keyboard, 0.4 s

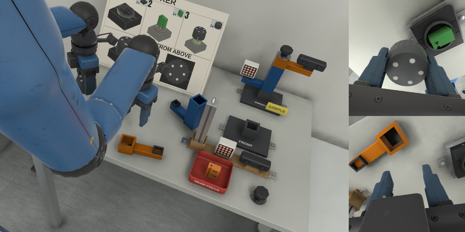R -4 640 605, -1 100 1, -84 -1 54, 50. L -163 645 720, -1 100 0, 49 1 -87, 58. Base. Camera 1529, 12 71 69, 99 -17 0

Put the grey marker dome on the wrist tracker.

R> d41 r2 s36 e5 L> d47 r4 s22 e1 x10
